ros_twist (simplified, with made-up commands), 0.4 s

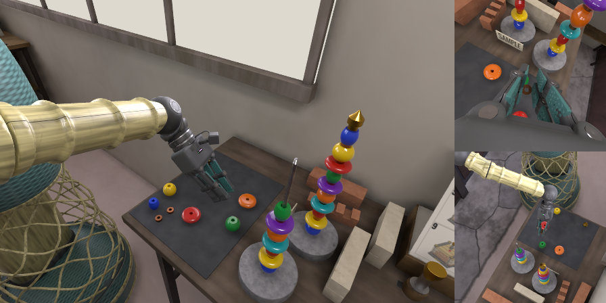R 751 78 143, 65 -8 -75, -11 -99 0, 18. Camera 895 -329 605, -24 75 -61, 94 33 3

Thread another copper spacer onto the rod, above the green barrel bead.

twist: {linear: {x: 0.065, y: -0.037, z: 0.216}, angular: {x: -0.01, y: 0.01, z: -0.28}}
gripper: {position: 0.013}
